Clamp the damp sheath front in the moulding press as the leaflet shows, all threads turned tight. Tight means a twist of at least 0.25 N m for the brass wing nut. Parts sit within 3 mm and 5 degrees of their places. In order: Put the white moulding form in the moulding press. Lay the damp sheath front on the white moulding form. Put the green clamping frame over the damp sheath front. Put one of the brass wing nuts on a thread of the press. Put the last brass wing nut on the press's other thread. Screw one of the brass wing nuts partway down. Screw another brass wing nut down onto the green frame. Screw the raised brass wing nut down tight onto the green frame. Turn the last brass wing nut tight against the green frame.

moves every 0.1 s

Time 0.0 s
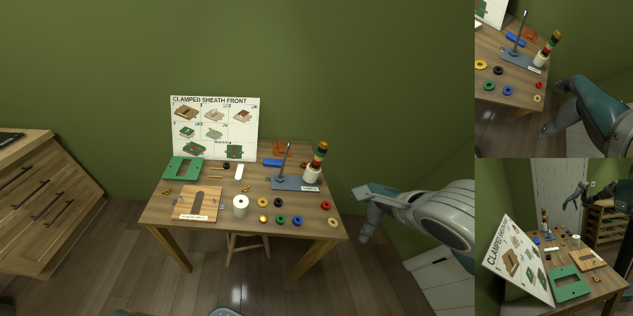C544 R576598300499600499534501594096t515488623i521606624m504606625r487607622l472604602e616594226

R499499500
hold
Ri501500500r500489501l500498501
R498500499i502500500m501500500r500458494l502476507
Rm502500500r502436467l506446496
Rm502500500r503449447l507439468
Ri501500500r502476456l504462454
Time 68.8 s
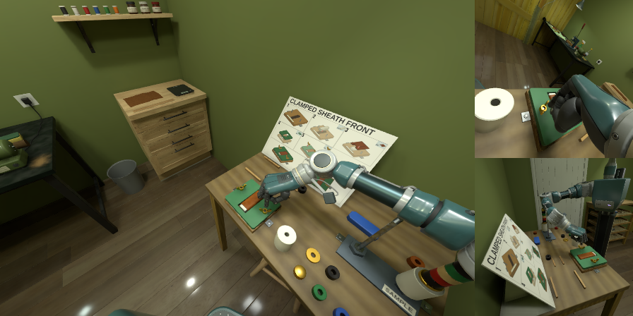C544 R525625323474596492404474497000t521544580i518547624m506544574r490540566l478538560e607572266

R500502501
R504505506
R506508508
R504511506
R502513502e497504503
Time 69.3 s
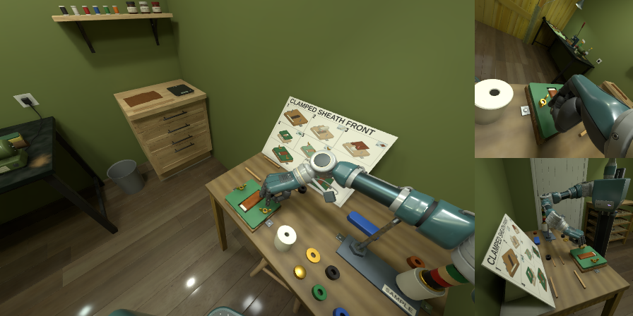C544 R527628326474596492404474497000t521544580i518548625m506544574r490540566l478538560e606574267

R502512499
R503507496
R504503492
R503503489
R501502486499500500500
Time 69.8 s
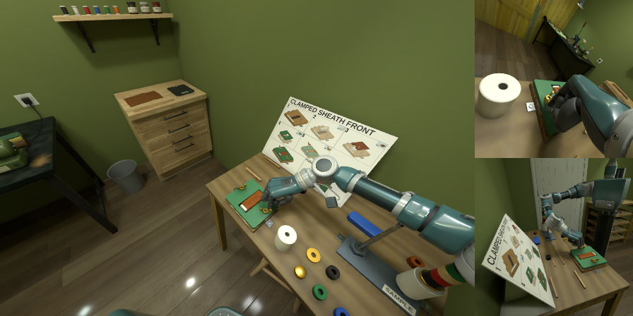C544 R529631324474596493403474497000t521544580i518548625m506544574r490540566l478538560e608575265

R496502483
R491503482
R487503483
R485503486i499504501
R484503492
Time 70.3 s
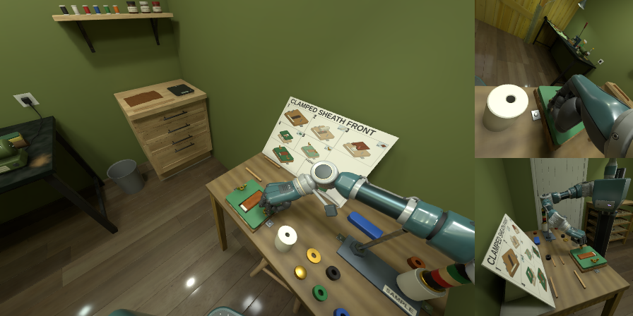C544 R525631318474596493403474497000t521544580i518544623m506544574r490540566l478538560e609575262

R484503499e493500510
R487503502i498508503
R492503502
Ri498508502
hold
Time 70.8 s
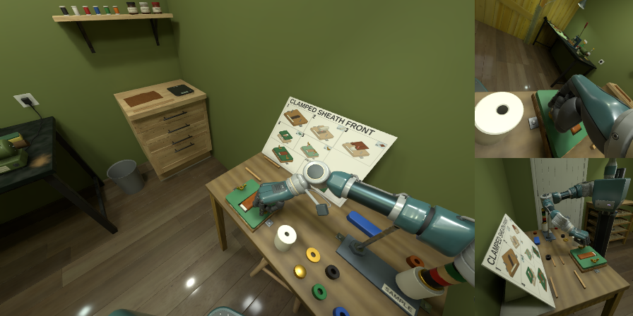C544 R521631319474596492403474497000t521544580i517547624m506544574r490540566l478538560e607575266

hold
R503495497i499506502
R505488497500499500500
R498482508500495500500i499502501
R486483521500490500500i500498499
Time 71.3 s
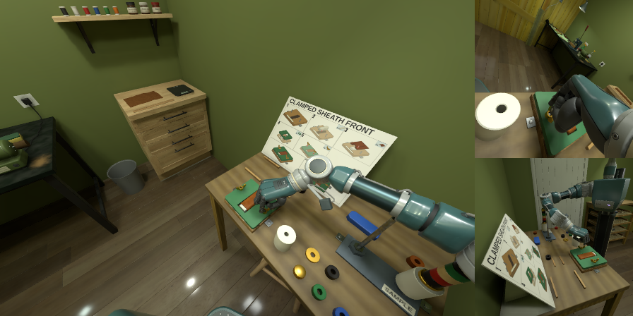C544 R521626321474596491404474493000t521544580i517551625m506544574r490540566l478538560e606573266

R476490535500486499500
R472497541500483499500i500498499e450501548
R471500542500482500500i500497499e439501550
R472500541500482500500e431500546
R477500534500485500500
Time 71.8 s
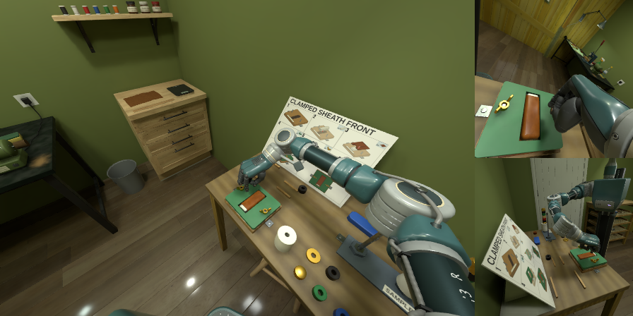C544 R508625341478596483411473464000t521544580i517547624m506544574r490540566l478538560e580573289

R482500526501489499500
R489501515501493499500
R493500508
R497500503500499500500
R499500501i500501500
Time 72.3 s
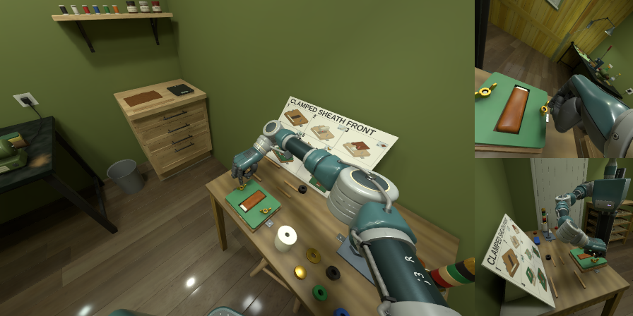C544 R504625347480596482414474456000t521544580i517546624m506544574r490540566l478538560e562573296

hold
Ri500500501
R499500499i500499500
hold
Ri500499500
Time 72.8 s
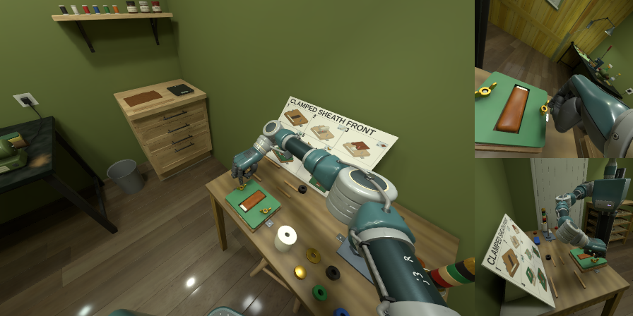C544 R504625348480596482414474456000t521544580i518546624m506544574r490540566l478538560e562573296

Ri500501501
Ri500502501
R500502494
R501505485
R501509482
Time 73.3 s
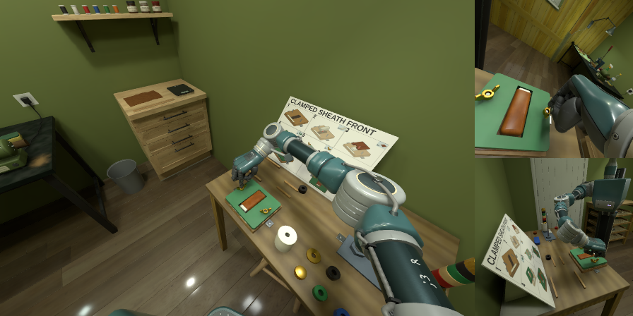C544 R504626344480596482414474456000t521544580i518548625m506544574r490540566l478538560e565574295

R500512487
R498513494
R496511498
R493507501
R490503504
